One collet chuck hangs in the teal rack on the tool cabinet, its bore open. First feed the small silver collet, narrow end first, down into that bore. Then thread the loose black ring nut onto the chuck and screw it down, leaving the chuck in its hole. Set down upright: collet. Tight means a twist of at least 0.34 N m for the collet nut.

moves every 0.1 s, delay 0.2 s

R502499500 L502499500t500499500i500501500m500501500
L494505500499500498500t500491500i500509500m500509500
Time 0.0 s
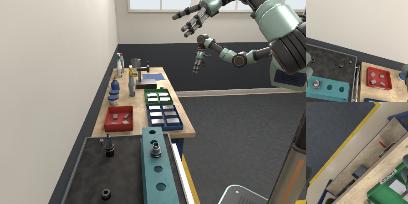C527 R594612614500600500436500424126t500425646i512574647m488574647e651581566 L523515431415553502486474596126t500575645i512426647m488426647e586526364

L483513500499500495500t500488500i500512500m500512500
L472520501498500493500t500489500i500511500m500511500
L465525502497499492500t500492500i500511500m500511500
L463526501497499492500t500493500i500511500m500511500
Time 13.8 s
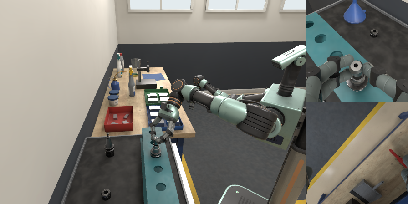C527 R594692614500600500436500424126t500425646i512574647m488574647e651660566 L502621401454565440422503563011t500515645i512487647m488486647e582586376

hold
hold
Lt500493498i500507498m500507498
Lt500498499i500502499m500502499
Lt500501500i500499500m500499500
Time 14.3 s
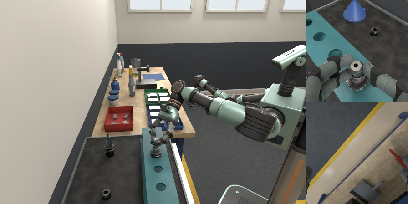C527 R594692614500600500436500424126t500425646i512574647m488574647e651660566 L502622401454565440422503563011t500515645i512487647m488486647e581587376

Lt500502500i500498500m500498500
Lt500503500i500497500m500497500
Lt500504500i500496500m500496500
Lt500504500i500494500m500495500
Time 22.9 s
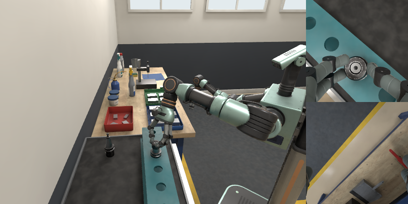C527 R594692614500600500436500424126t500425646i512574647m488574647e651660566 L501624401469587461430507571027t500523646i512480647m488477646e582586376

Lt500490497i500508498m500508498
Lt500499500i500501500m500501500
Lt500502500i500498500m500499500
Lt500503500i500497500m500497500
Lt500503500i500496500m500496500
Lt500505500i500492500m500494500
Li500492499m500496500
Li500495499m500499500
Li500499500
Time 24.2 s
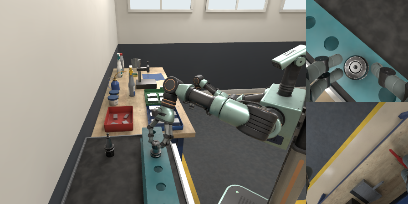C527 R594692614500600500436500424126t500425646i512574647m488574647e651660566 L501625401470588462430507571040t500529646i512471647m488472646e582586376

L501499498513500490500
L500499498514500490500
L500499498514500490500
L501499498514500490500
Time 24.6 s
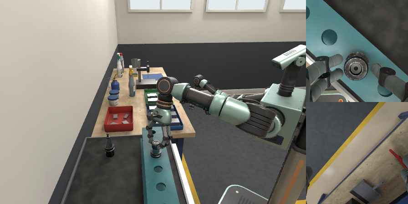C527 R594692614500600500436500424126t500425646i512574647m488574647e651660566 L501625401484597480431504572039t500529646i512472647m488472646e581584378

L501499498513500490500
L500499498511489493500
L501499499506467497500
L502499499502452499500
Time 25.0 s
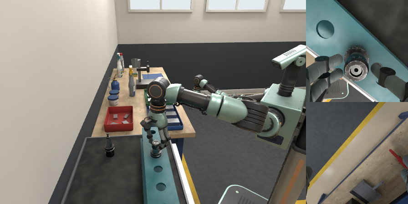C527 R594692614500600500436500424126t500425646i512574647m488574647e651660566 L500625400499600499426500567039t500529646i512472647m488472646e577583383

L502498499500446500500
L502499499500444500500
L502499500500445500500
L502499499500445500500
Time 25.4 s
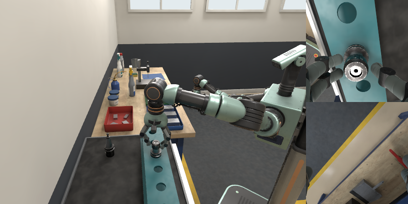C527 R594692614500600500436500424126t500425646i512574647m488574647e651660566 L500625400500600500400500496039t500529646i512472647m488472646e577583383

L502499499499445500500
L503499499500445500500
L503498500500445500500
L503498500500445500500
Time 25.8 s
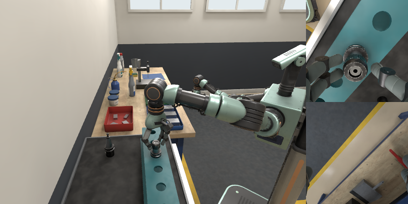C527 R594692614500600500436500424126t500425646i512574647m488574647e651660566 L500625399500600500436500423039t500529646i512472647m488472646e577583383

L503499500500445500500
L503499500500445500500
L502499500500445500500
L502499500500455500500
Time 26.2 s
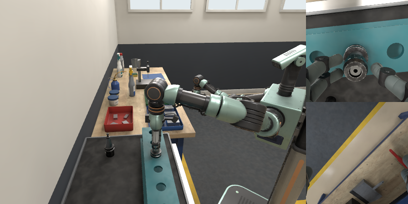C527 R594692614500600500436500424126t500425646i512574647m488574647e651660566 L501625399500600500514500401039t500529646i512472647m488472646e577583382

L502499501500477500500
hold
hold
hold
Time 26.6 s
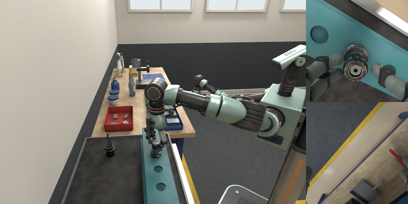C527 R594692614500600500436500424126t500425646i512574647m488574647e651660566 L501625400500600500553500415039t500529646i512472647m488472646e577583383

Lt500495500i500505500m500505500
hold
Lt500495500i500505500m500505500
Lt500495500i500505500m500505500
Lt500495500i500505500m500501500
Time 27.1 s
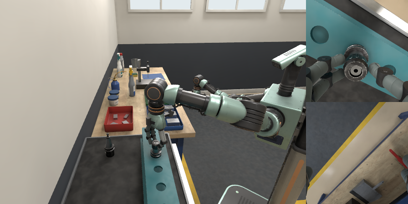C527 R594692614500600500436500424126t500425646i512574647m488574647e651660566 L501625400500600500553500415030t500524646i512477647m488477647e577583383

Lt500496498i500503499m500503499
Lt500484494i500512496m500512496
Lt500473487i500520492m500521492
L502499500500504500500t500470484i500524490m500524490
L502502500500511500500t500470485m500524491
L502503500500523501500i500524491
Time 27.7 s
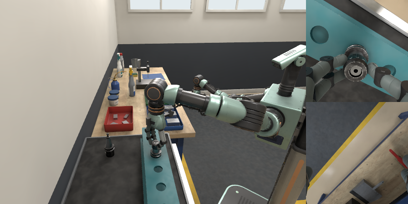C527 R594692614500600500436500424126t500425646i512574647m488574647e651660566 L501626400500600500552500415025t500521645i512479646m488479646e577583383

L502502500500540500500m500524491
L502502500500551499500
L501502500499555500500
L501502500499556500500
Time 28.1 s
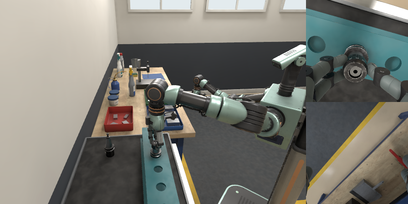C527 R594692614500600500436500424126t500425646i512574647m488574647e651660566 L501626399500600500500500400024t500520644i512479646m488479646e577584382

L502502500500555500500
L502502501500555500500
L502502501499555500500
L502502501499557500500
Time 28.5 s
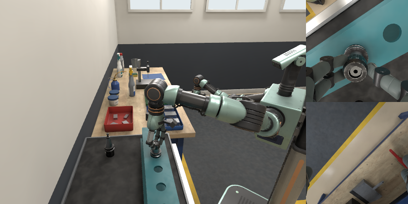C527 R594692614500600500436500424126t500425646i512574647m488574647e651660566 L500626400499600501434500425024t500521644i512479646m488479646e577584382

L502502501499556500500
L502502501500556500500
L503502500500555500500
L503502500499556500500
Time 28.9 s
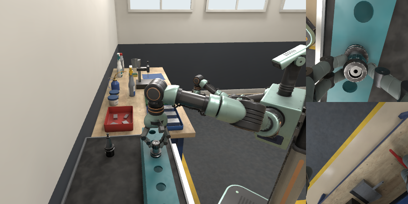C527 R594692614500600500436500424126t500425646i512574647m488574647e651660566 L500626400499600500400499499024t500521644i512479646m488479646e577583383

L503502500499556500500
L502502500500556500500
L502502500500556500500
L503502499500556500500
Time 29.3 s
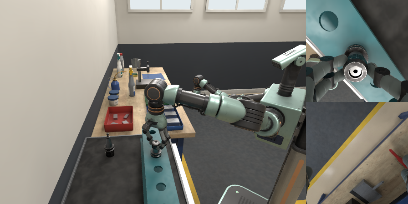C527 R594692614500600500436500424126t500425646i512574647m488574647e651660566 L500626400500600500432500573024t500521644i512479646m488479646e577583383

L503502499500556500500
L502502499500556500500
L502502499500556500500
L502503499500556500500
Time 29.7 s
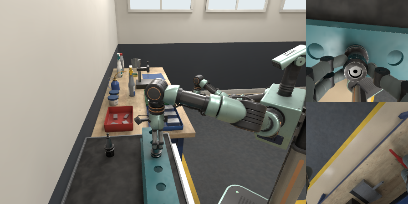C527 R594692614500600500436500424126t500425646i512574647m488574647e651660566 L501626401500600500509500600024t500521644i512479646m488479646e577584382

L502503499500555499500
L502502499500555499500
L501502499500555500500
L501502499500545500500
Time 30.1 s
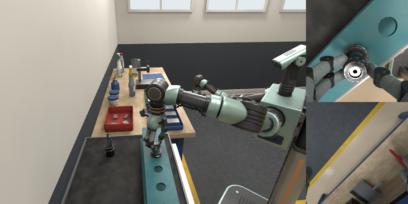C527 R594692614500600500436500424126t500425646i512574647m488574647e651660566 L501626400500600500586500552024t500521644i512479646m488479646e577584382

L501502499500523500500
hold
hold
Lt500477490i500520493m500519493
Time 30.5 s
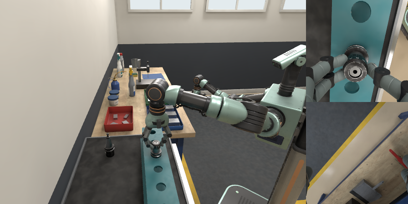C527 R594692614500600500436500424126t500425646i512574647m488574647e651660566 L501626400499600500599501513024t500521644i512479646m488479646e578584381

Lt500491497i500508498m500508498
Lt500501500i500499500m500499500
Lt500502500i500498500m500498500
Lt500502500i500497500m500497500
hold
Lt500501500i500498500m500498500
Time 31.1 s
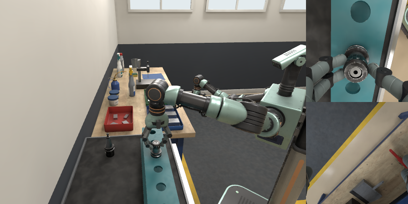C527 R594692614500600500436500424126t500425646i512574647m488574647e651660566 L501627400500600500599500513031t500524645i512476646m488476646e577585381

hold
L502499500500498500500
L502499500500479500500
L502498501500458500500
L502498501500447500500
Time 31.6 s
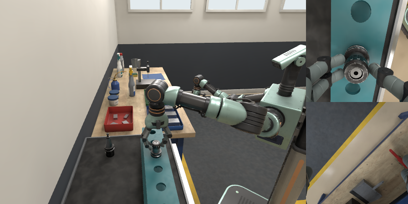C527 R594692614500600500436500424126t500425646i512574647m488574647e651660566 L501627400500600500598500518033t500525645i512475646m488475646e577585381

L501498501500445500500
L501498500500444500500
L501498500500444500500t500501500
L501498500500444500500i500499500m500499500
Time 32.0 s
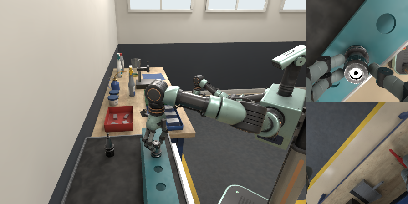C527 R594692614500600500436500424126t500425646i512574647m488574647e651660566 L501627400500600500557500582033t500525645i512475646m488475646e577584382

L501498500500446500500t500501500
L502498500500446501500t500501500
L502498500500444501500
L501499500500445500500
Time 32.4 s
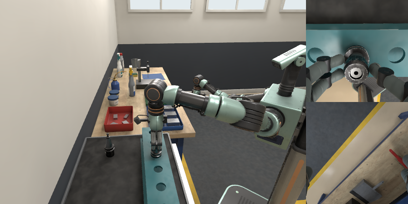C527 R594692614500600500436500424126t500425646i512574647m488574647e651660566 L501626400500600500476500597035t500526645i512474646m488474646e577584382

L501499500500445500500
L501498499500444500500t500501501
L502498499500445500500
L502498499500445500500
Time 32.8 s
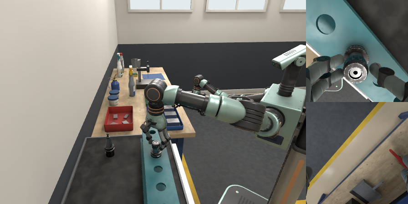C527 R594692614500600500436500424126t500425646i512574647m488574647e651660566 L500626400500600500407500537036t500527645i512474646m488474646e577583383

L502498499500445500500
L502498499500445500500
L503498500500446500500
L503498500500445500500
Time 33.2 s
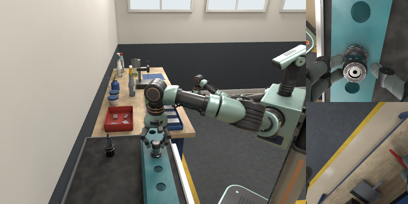C527 R594692614500600500436500424126t500425646i512574647m488574647e651660566 L500626400500600500406500466036t500528646i512474646m488474646e577583383

L503499499500447500500
L502499499500466500500
L502499500500487500500
hold
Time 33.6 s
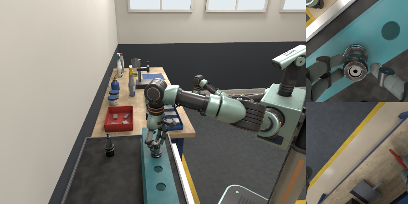C527 R594692614500600500436500424126t500425646i512574647m488574647e651660566 L501626399500600500457500410036t500528646i512474646m488474646e577584383

Lt500496500i500502501m500502501
Lt500494500i500504501m500504501
Li500505500m500504500
Lt500494500i500506500m500506500
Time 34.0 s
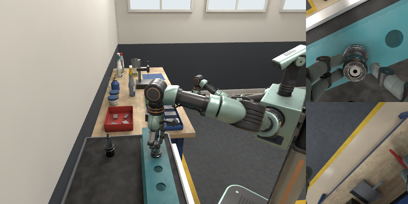C527 R594692614500600500436500424126t500425646i512574647m488574647e651660566 L501626399500600500461500408034t500526646i512475647m488475647e577584383

Lt500495499i500504499m500504499
Lt500484494i500513496m500513496
Lt500473487i500521492m500521492
Lt500469484i500525490m500525490
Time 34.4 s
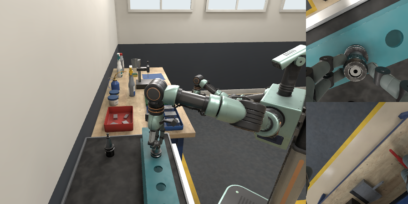C527 R594692614500600500436500424126t500425646i512574647m488574647e651660566 L501626399500600500461500408027t500522646i512478647m488477647e577584383

Lt500469484i500526490m500525490
L502500501500507501500
L502502501500516501500
L502503500500531500500
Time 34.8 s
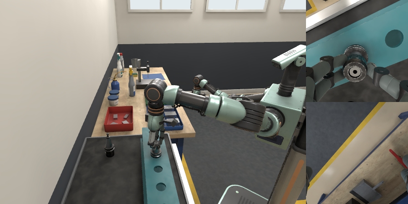C527 R594692614500600500436500424126t500425646i512574647m488574647e651660566 L501626399500600500458500409024t500520645i512478647m488479646e577584382

L501503500500544500500
L501502501499552500500
L502502501499552500500
L502503501500553500500
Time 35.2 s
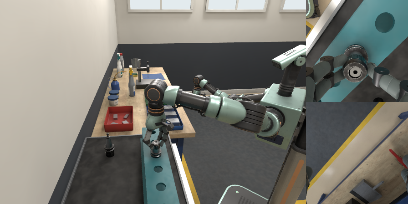C527 R594692614500600500436500424126t500425646i512574647m488574647e651660566 L500626400499600500414500449024t500520645i512479647m488479646e577584382

L502502501500554500500
L502502500499554500500
L502503500499553500500
L503503500500554500500
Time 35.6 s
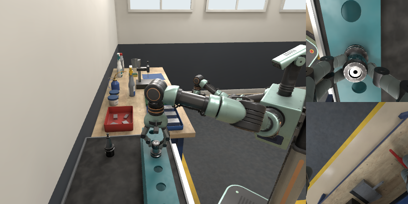C527 R594692614500600500436500424126t500425646i512574647m488574647e651660566 L500626400500600500403499525024t500520645i512479646m488479646e577584383

L503502500500553500500
L503502500500553500500
L502503500500553500500
L502503499500553500500
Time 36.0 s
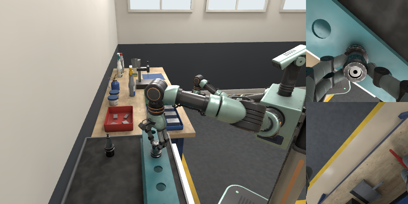C527 R594692614500600500436500424126t500425646i512574647m488574647e651660566 L501626401499600500450500587024t500520645i512479646m488479646e577584382

L502502499500553500500
L502503499500554499500
L502503499500554499500
L502502498500553500500
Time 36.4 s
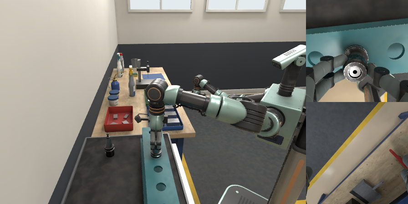C527 R594692614500600500436500424126t500425646i512574647m488574647e651660566 L501626401500600500527500596024t500520645i512479646m488479646e577584382

L502503498500553500500
L502503498500553500500
L501502498500551500500
L501502499500533499500
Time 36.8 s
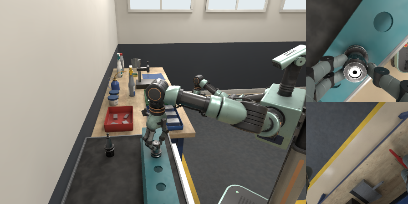C527 R594692614500600500436500424126t500425646i512574647m488574647e651660566 L501626400499600500588501548024t500520645i512479647m488479646e578584381

L501503499500513499500
hold
hold
Lt500475488i500521492m500520493
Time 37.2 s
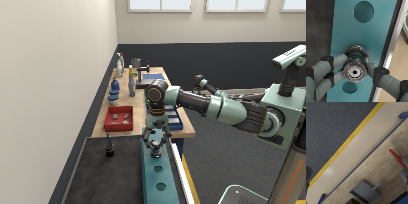C527 R594692614500600500436500424126t500425646i512574647m488574647e651660566 L501626400500600500598500521025t500521645i512478647m488478646e577584381

Lt500490497i500508498m500508498
Lt500501500i500499500m500499500
Lt500502500i500498500m500498500
Lt500503500i500497500m500497500
Lt500503500i500497500m500497500
Lt500506500i500495500m500495500
Lt500506500m500497500
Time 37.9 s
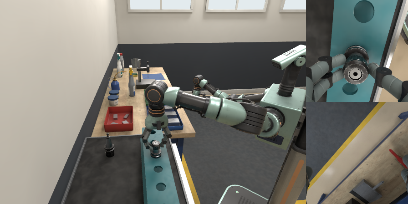C527 R594692614500600500436500424126t500425646i512574647m488574647e651660566 L501628400500600500598500520032t500524645i512475647m488475646e577585381

Lt500504500i500498500m500498500
L502498500
L502498500500498501500t500502500i500497500m500497500
L501495499500480501500t500502500
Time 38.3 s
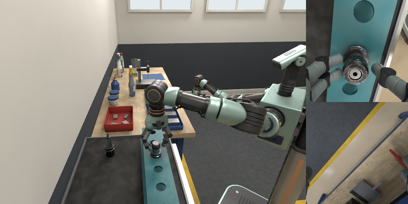C527 R594692614500600500436500424126t500425646i512574647m488574647e651660566 L501627400500600500598500520041t500530645i512472647m488472647e577585381

L500491498500460500500i500498500
L499489497500450500500t500501500
L499489497500448500500
L501493498500449500500
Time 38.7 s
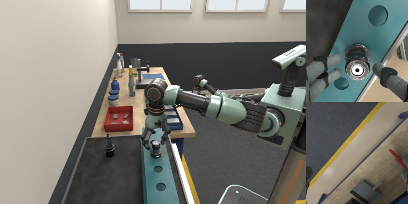C527 R594692614500600500436500424126t500425646i512574647m488574647e651660566 L500625399500600500576500565045t500532645i512469647m488469647e577583383

L502496500500448500500
L502499500500449500500
L502499500500448500500
L502499500500449500500
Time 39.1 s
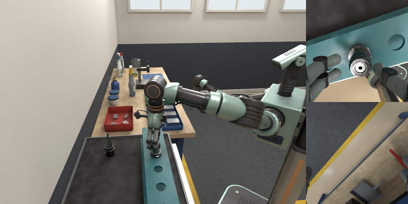C527 R594692614500600500436500424126t500425646i512574647m488574647e651660566 L500623399500600500498500600045t500532645i512469647m488469647e577582384

L502499500500449500500
L502499500500449500500
L502499500500448500500
L502498500500448500500
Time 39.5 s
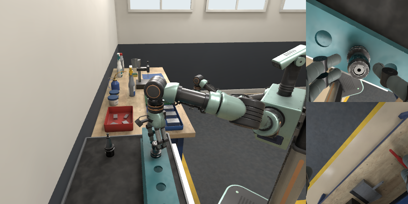C527 R594692614500600500436500424126t500425646i512574647m488574647e651660566 L500623399500600500436500576045t500532645i512469647m488469647e577582384

L502498500499451500500
L501499501493465499500
L501499503486480497500
L501499504479486495500
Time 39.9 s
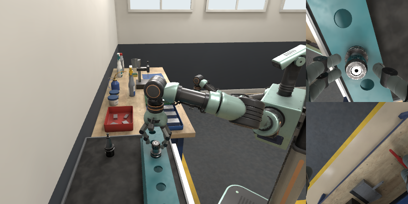C527 R594692614500600500436500424126t500425646i512574647m488574647e651660566 L500623398501600496402502519045t500532645i512469647m488469647e576581386

L501499505474486494500
L500500504472485495500
L500501503470485497500
L501501503470486499500
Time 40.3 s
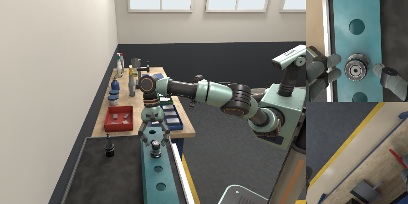C527 R594692614500600500436500424126t500425646i512574647m488574647e651660566 L500623399515589457401512490045t500532645i512469647m488469647e570576403

L501501503471488500500
L501501502474490500500
L501501502479492501500
L502500501488496501500
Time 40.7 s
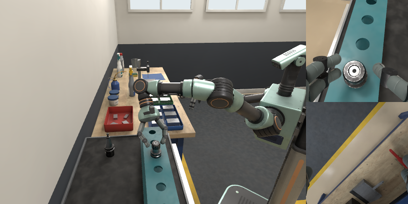C527 R594692614500600500436500424126t500425646i512574647m488574647e651661566 L500624400525565428405503470045t500532645i512469647m488469647e563579419

hold
hold
hold
L502499500
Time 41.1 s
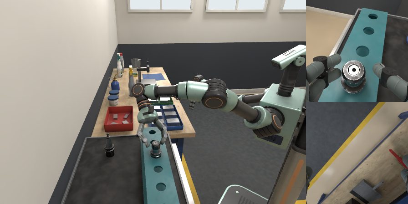C527 R594692614500600500436500424126t500425646i512574647m488574647e651661566 L500624400526560424405500468045t500532645i512469647m488469647e561581422

L502499500t500496500i500505500m500504500
L503499499t500495500m500505500
Lt500495500i500505500m500505500
Lt500495500i500505500m500505500
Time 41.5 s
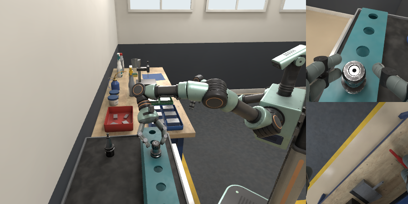C527 R594692614500600500436500424126t500425646i512574647m488574647e651661566 L500624400526560424405500468038t500528645i512473647m488472647e562581422

Lt500495500i500505500m500499500
Lt500495500i500505500m500499500
Lt500495500i500505500
Lt500495500i500505500
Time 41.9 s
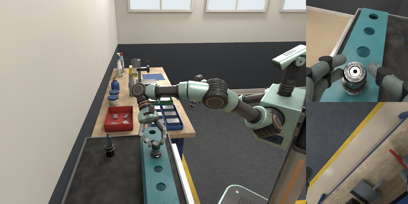C527 R594692614500600500436500424126t500425646i512574647m488574647e651661566 L500624400526560425405500468029t500522645i512479647m488472647e562581422

Lt500495500i500505500
Lt500500501i500505500
Lt500501500i500505500
Li500506500
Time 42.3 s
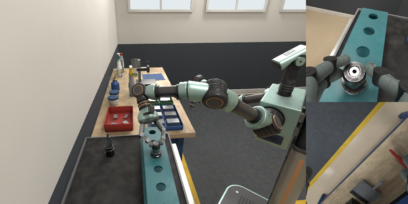C527 R594692614500600500436500424126t500425646i512574647m488574647e651661566 L500624400526560425405500468024t500520646i512484647m488472647e562581422

Li500506500
Li500506500
Li500506500
Lt500499500i500503500
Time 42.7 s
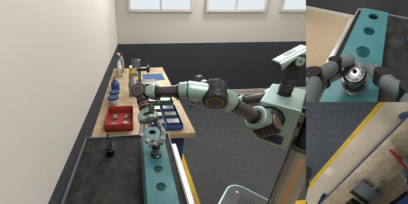C527 R594692614500600500436500424126t500425646i512574647m488574647e651661566 L500624400526560425405500468022t500521646i512490647m488472647e562581422

Lt500487496i500508496m500510498
Lt500476489i500516491m500520494
Lt500473487i500518490m500522493
Lt500475486m500525491
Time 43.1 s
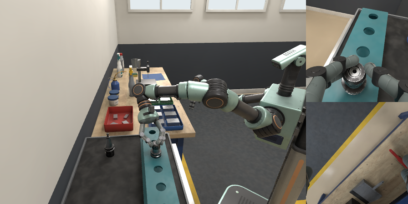C527 R594692614500600500436500424126t500425646i512574647m488574647e651661566 L500624399526560424405500468013t500516645i512500643m488473647e562581422

Lt500475486i500508495m500528490
Li500507496m500529490
Lt500475487
Lm500530489
